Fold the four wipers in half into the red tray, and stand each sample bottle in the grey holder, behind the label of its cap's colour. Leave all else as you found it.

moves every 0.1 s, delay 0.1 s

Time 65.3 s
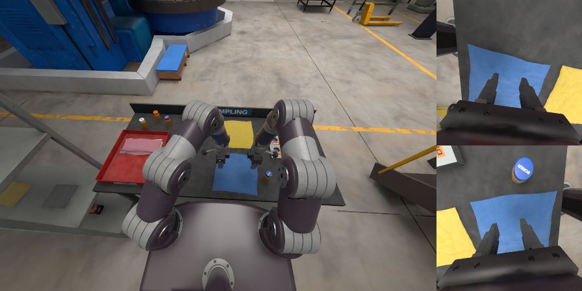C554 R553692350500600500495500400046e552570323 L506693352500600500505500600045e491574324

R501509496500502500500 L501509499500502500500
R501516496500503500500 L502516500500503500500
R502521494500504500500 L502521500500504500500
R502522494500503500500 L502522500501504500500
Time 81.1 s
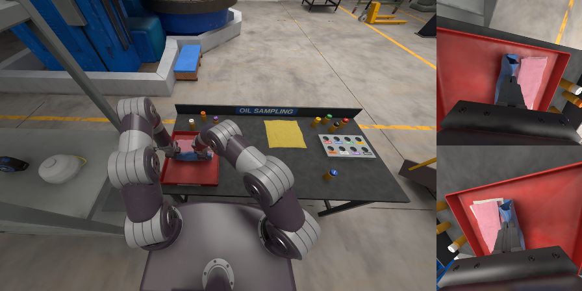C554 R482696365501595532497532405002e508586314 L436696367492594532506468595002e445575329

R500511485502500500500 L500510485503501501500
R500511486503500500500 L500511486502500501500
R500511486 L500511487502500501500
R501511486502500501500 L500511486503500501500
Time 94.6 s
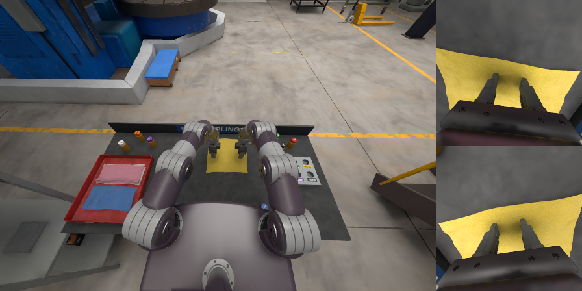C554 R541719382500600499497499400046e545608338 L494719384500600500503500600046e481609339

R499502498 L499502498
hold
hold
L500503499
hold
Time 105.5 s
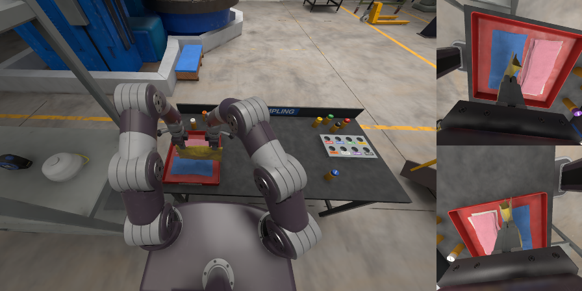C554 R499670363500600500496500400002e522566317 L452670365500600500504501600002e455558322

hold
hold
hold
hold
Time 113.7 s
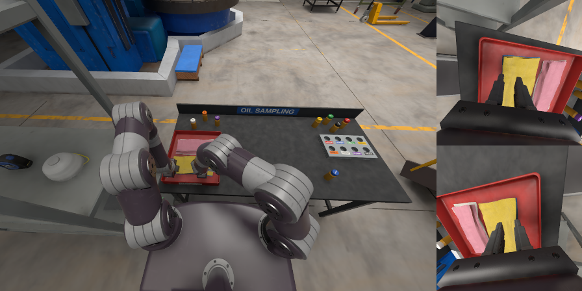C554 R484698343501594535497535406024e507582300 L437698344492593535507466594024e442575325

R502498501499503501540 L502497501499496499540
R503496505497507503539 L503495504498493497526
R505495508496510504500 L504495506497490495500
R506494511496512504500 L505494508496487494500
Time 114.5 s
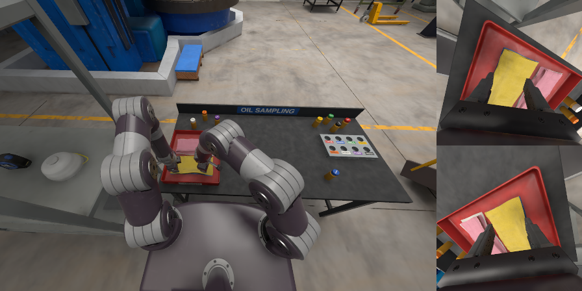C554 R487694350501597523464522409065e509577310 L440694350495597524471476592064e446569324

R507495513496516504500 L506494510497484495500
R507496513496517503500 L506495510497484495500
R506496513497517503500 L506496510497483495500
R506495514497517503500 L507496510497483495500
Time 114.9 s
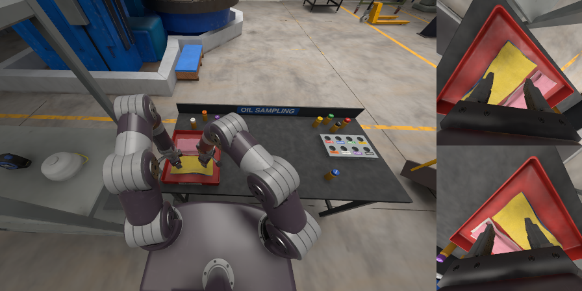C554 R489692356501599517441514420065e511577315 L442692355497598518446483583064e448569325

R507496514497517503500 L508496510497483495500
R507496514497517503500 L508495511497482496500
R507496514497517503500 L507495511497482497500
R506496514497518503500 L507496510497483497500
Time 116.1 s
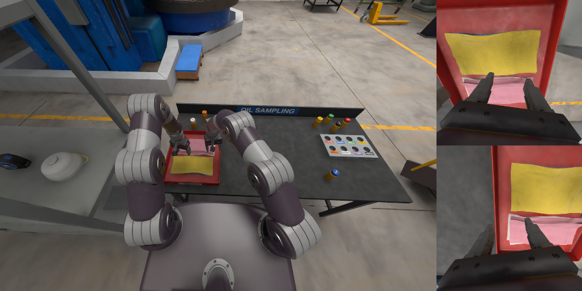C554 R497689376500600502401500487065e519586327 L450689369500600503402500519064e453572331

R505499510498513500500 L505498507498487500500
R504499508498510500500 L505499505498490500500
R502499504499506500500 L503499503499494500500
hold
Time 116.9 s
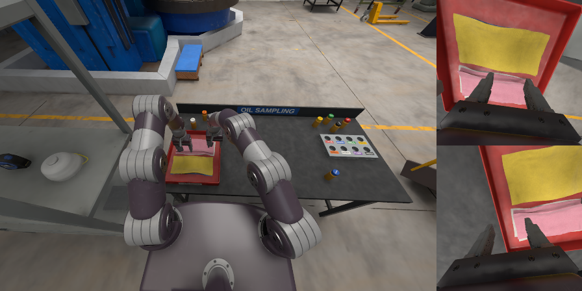C554 R498689379500600499400500503065e521590329 L451688372500600500400500503064e454574332

B508500500
B518500500
B528501500
B537501500
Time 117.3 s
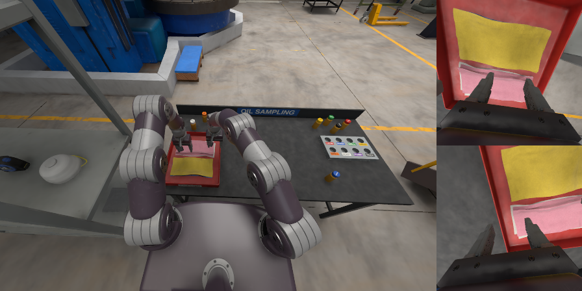C554 R498689380500600500400500503065e521590329 L451688373500600500400500503064e454574332

B544501500
B550501500
B555502499
B558502499
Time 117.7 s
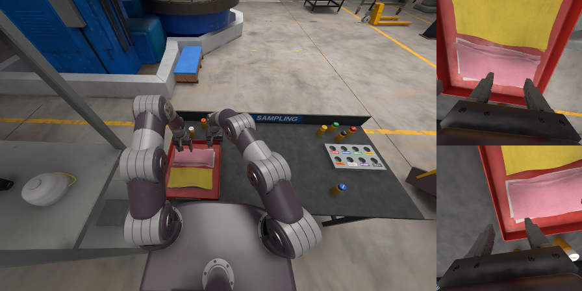C554 R498689380500600499400500503065e521590326 L451688373500600500400500503064e454574330

B559502500
B558501500
B556501499
B552501499
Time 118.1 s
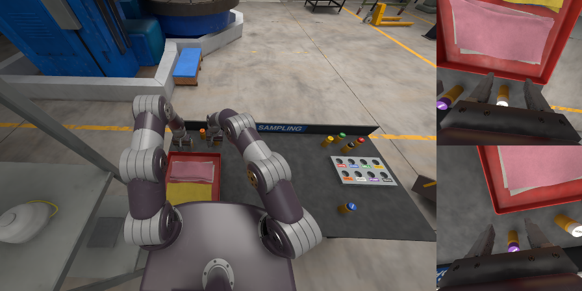C554 R498689379500600499400500503065e521590325 L451689372500600500400500503064e454574328

B546502500
B538501500
B530501500
B521501500
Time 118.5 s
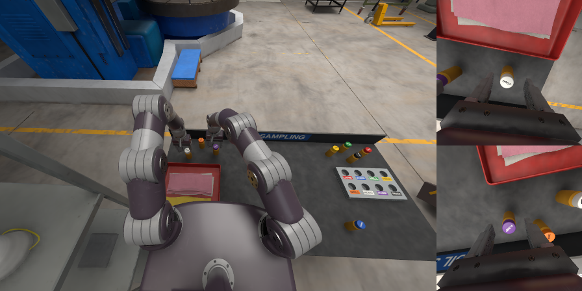C555 R498689378500600499400500503065e521589327 L452689371500600500400500503064e454574330

B512501500
hold
hold
hold
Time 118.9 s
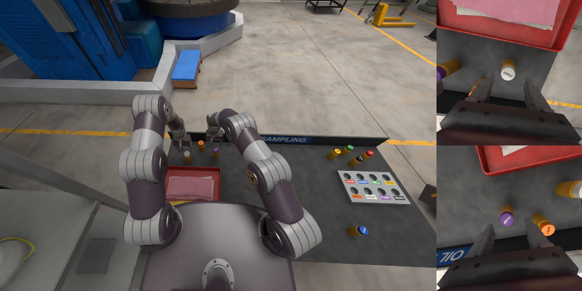C554 R498689379500600500400500503065e521589329 L451688372500600500400500503064e454574332

hold
hold
hold
hold
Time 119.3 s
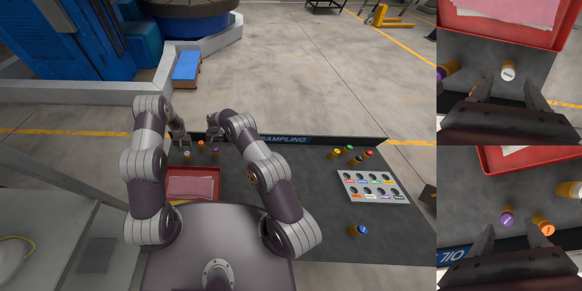C554 R498689379500600499400500503065e521590328 L451689372500600500400500503064e454574332

hold
R503503498 L501503499
R504509498 L502509500
R505516498 L502516500
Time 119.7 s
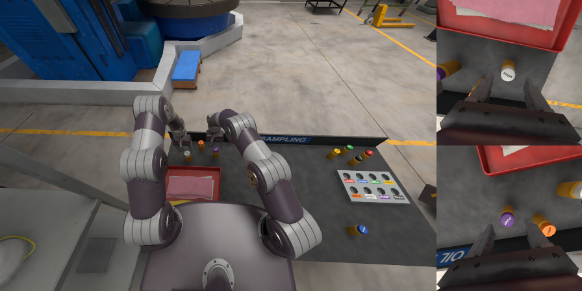C554 R499692379500600499400500503065e521591329 L452691373500600500400500503064e454576333

R505520499 L502520500
R503522499 L502521499
R502522499 L501521499
R501522498 L500522498
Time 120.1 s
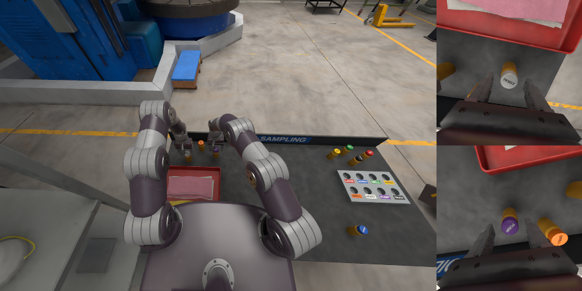C554 R500701379500600499400500503065e521598331 L452700372500600500400500503064e454583336

R501521499 L500521499
R501518499 L501517499
R501512499 L501512499
R501505499 L501506499
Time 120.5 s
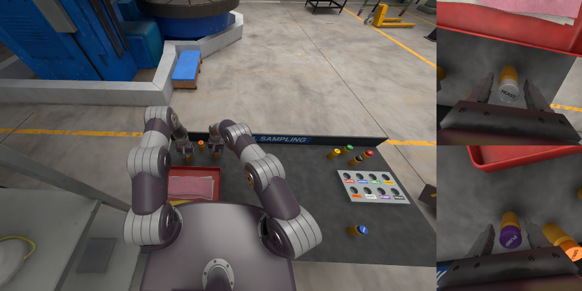C554 R500709379500600499400500503065e521605331 L452709372500600500400500503064e454590338

R500501499
hold
hold
R501499499500499500495 L501499499501500500495
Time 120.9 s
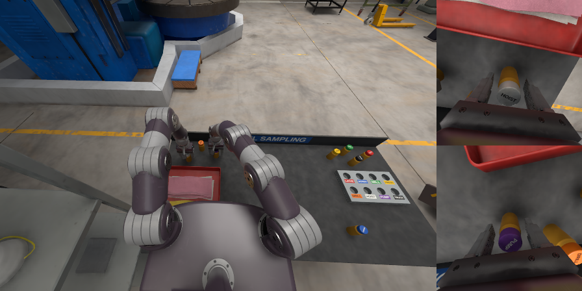C554 R500709379500600499400500503065e520606331 L452709373500600500400500503064e454591338

hold
L500499499500500500495
R501498499500500500495 L500498499
L501498499500500500495
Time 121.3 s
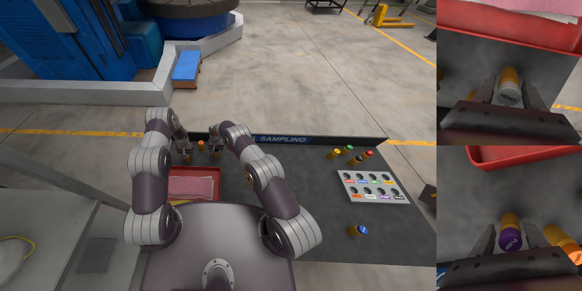C554 R500709379500600499400500502055e520606331 L452709372500600500400500503049e454590338

R501499499500501500495 L501499499
L501499499500500500495
R501499499500500500495
L500499499500500500495
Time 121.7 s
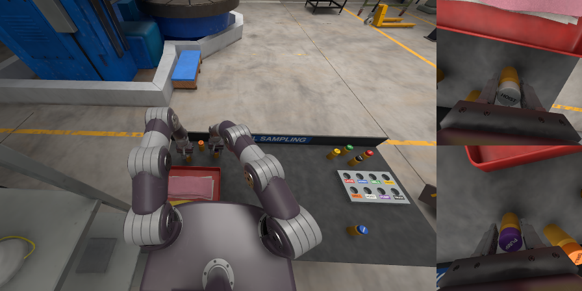C554 R500709379500600499400500503045e520606331 L452709372500600500400500503044e454590338

R501499499501500500495
L501499499500500500495
R500499498500500500495
L501499499500500501495
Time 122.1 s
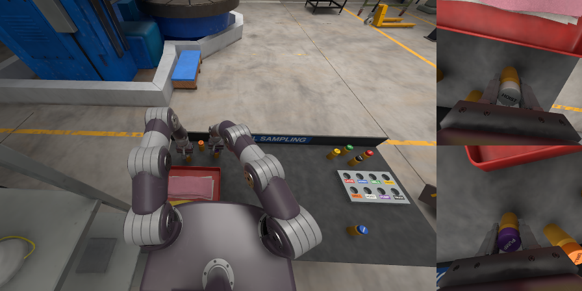C554 R500709379500600499400500503039e520605331 L452709372500600500400500503038e454591338

hold
R501499499 L501499499500500500505
R501499499500500501495
hold
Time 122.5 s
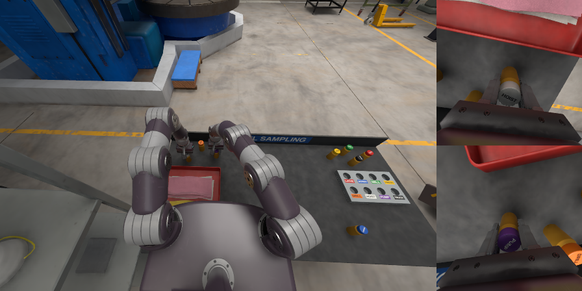C554 R500709379500600499400500503038e521605331 L452709372500600500400500503038e454591338

R501499499500500500500
hold
R501497499 L500497499
R501490499 L500489499501499500500
R501480498 L501480498
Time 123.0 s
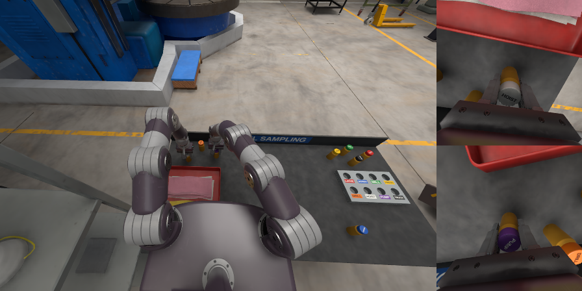C554 R500708379500600499400500503038e521604331 L452707372500600500400500502038e454589337

R502473495 L502474495
R504470490 L504471491
R511471482 L510471482
R519474473 L516475473
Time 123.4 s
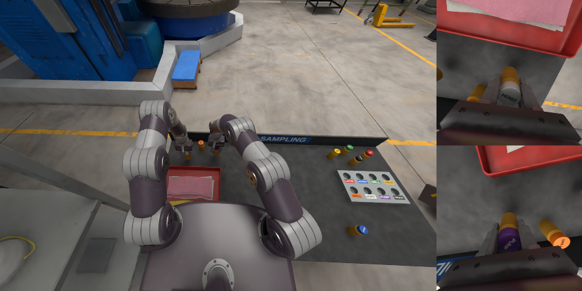C554 R502696375500600500400500503038e522590329 L454696368500600501400500502038e456578333

R525481470 L521482470
R527489471 L524489472
R529495473 L527495475
R530497475 L528498477
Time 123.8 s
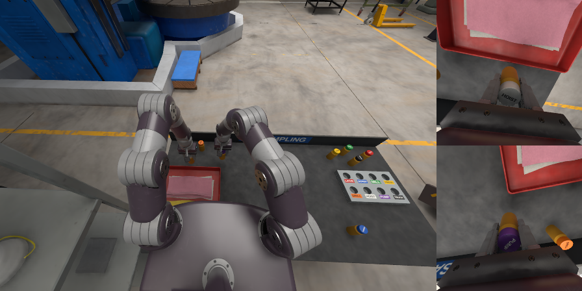C554 R515691362499600500400499503038e527577325 L465691356500600501400500502038e462570328

R532497477 L530498477
R535497477500500499500 L532497477
R536498477 L535498478
R537499477 L536498479
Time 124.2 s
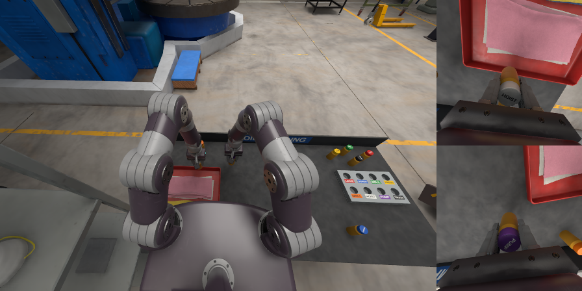C554 R527690354500600500400500503038e535571322 L477690348500600501400500502038e473567324

R538499478 L537498480
R538498480 L537499482
R538499481 L537500483
R538499481 L537499484
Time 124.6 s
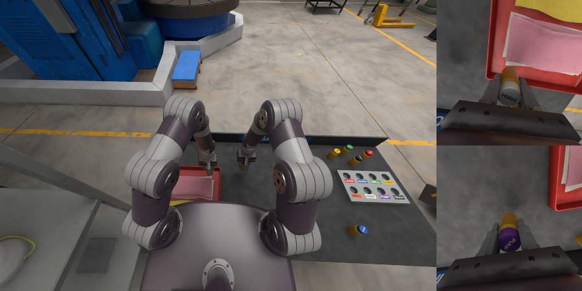C554 R546690344500600500400500503038e546567320 L495690340500600501400500502038e484567319

R537499482 L537499485
R536499482 L536500487
R536499483 L536500488
R537499484 L537500488
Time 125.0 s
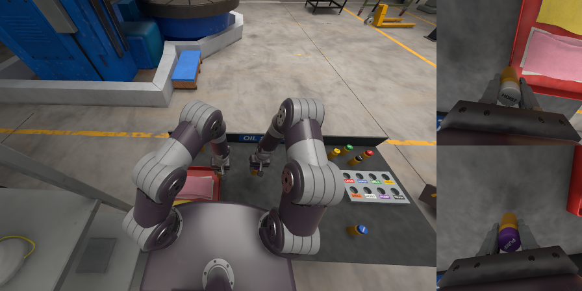C554 R561690337499600500400499503038e557566318 L511690335500600501400500502038e495568314

R538500484 L537500488
R538500484 L537500488
R538500484 L538500490
R538500485 L538500490
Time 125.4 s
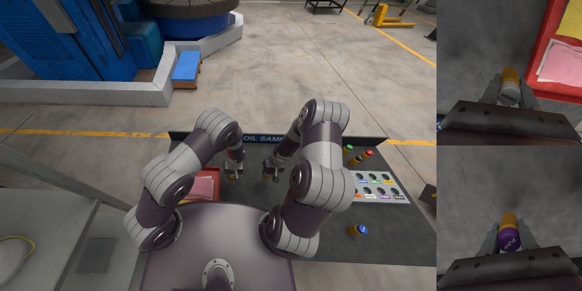C554 R577690330499600500400499503038e570565315 L527690330500600501400499502038e504570309

R538500486 L538500491
R538500487 L538501492
R536500488 L536501493
R533500489 L533500494
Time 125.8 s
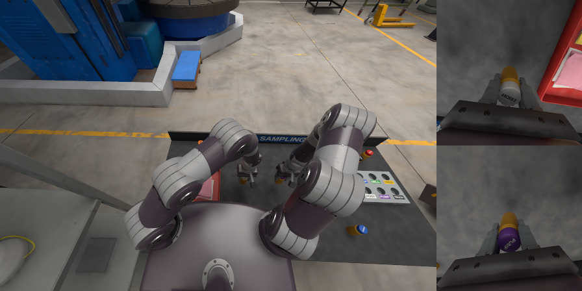C554 R591691326499600500400499503038e581566310 L541691328500600501400500502038e512575305

R528500492 L527500496
R521500494 L520500497
R511499497 L511499498
hold
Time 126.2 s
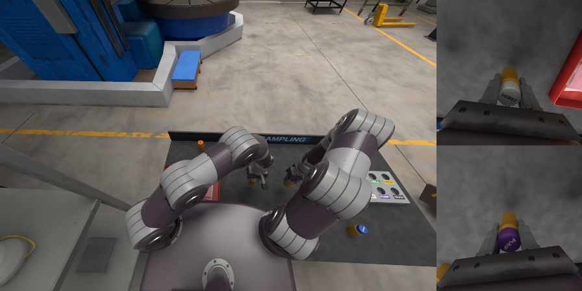C554 R600691323499600500400499503038e587567307 L551691327500600501400500502038e516578303

R499498499500500499500
R499499499
hold
hold
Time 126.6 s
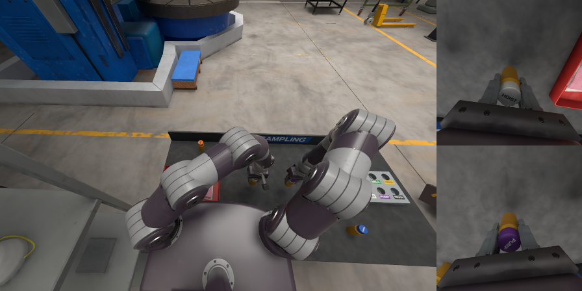C554 R601691323500600500400500503038e588567307 L551691327500600501400500502038e516578303

hold
R498498499 L498499499
hold
L498499500
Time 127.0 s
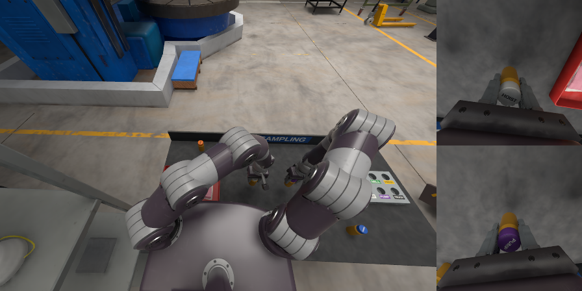C554 R600691323500600500400500503038e587567307 L551691327500600501400500502038e516578303

hold
hold
hold
B500499500
B500495500
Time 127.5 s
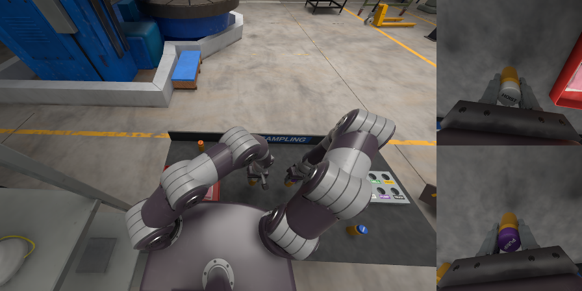C554 R601691323500600500400500503038e587567307 L551691327500600501400500502038e516578303

B500489500
B500483500
B500478500
B500473500
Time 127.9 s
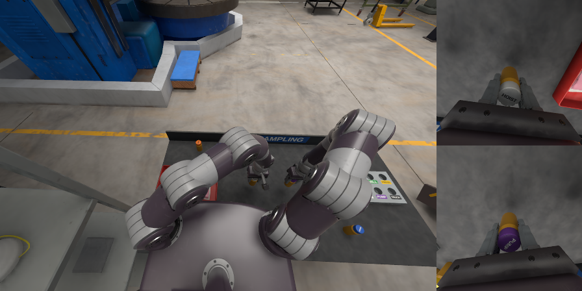C554 R601691323500600500400500503038e586567307 L551691327500600501400500502038e515578303

B500467500
B501462500
B501458500
B500454500
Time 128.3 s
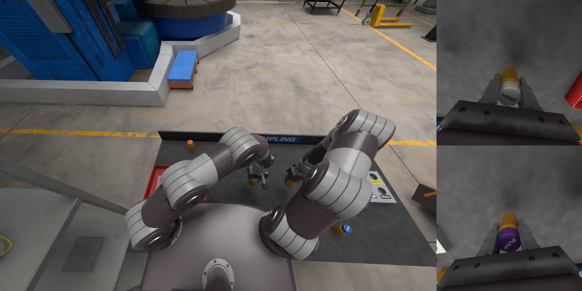C554 R601691323500600500400500503038e585567307 L551691327500600501400500502038e514578303

B500449500
B501445500
R499499499 B501442499
B500440499
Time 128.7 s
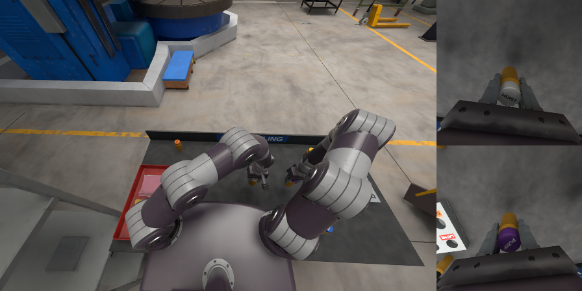C554 R601691323500600500400500503038e588567307 L551691327500600501400500502038e516578303

B500438500
B501435500
B501434500
B500433500
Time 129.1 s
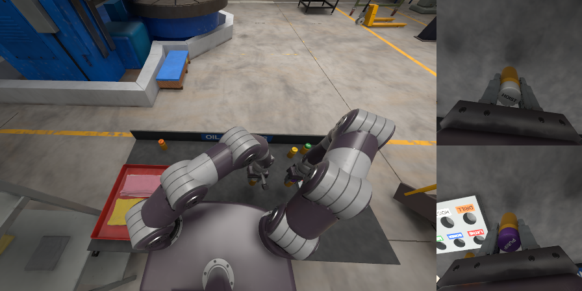C554 R601691323500600500400500503038e588567307 L551691327500600501400500502038e516578303

B500433500
B501432500
B501433500
B500434500
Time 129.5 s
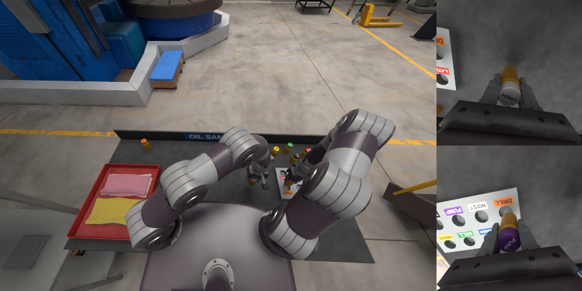C554 R600691323500600500400500503038e583567307 L550691327500600501400500502038e512578303

B500435500
B501437500
B501440499
B500443499
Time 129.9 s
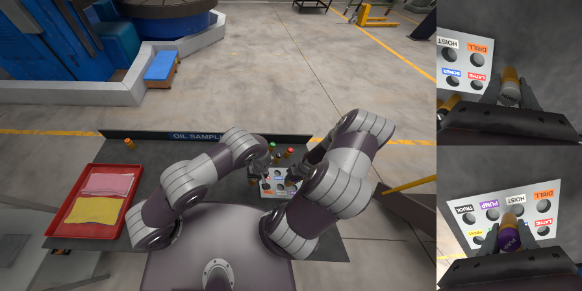C554 R600691323500600500400500503038e587567307 L550691327500600501400500502038e515578303

B500446500
B501449500
B501453500
B500458500
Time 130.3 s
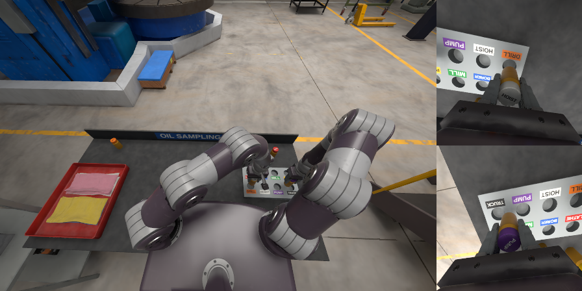C554 R600691323500600500400500503038e586567307 L550691327500600501400500502038e515578303

B500463500
B500467500
B500472500
B500478500
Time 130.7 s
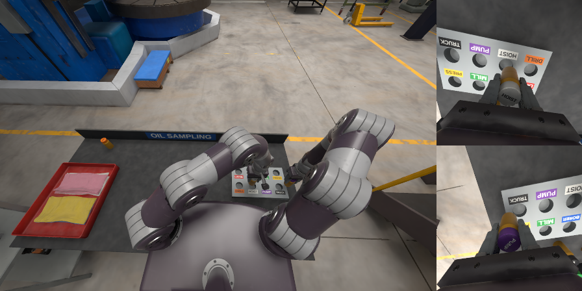C554 R600691323500600500400500503038e586567307 L550691327500600501400500502038e515578303

B501484500
B500489500
hold
hold
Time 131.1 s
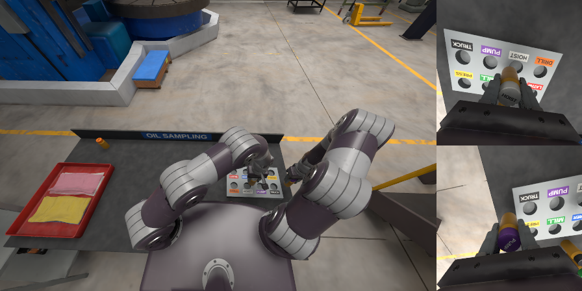C554 R600691323500600500400500503038e586567307 L550691327500600501400500502038e515578303

hold
hold
hold
L499502499
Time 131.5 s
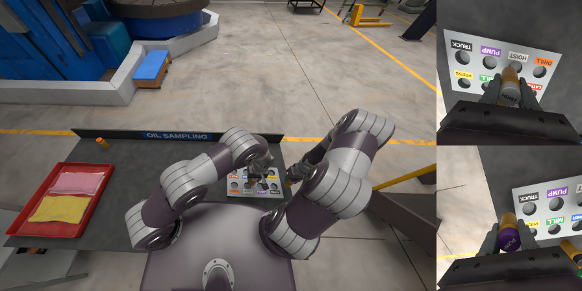C554 R600691323500600500400500503038e587567307 L551691327500600501400500502038e516578303

L496504498
L493507498
L492510497
L492511497
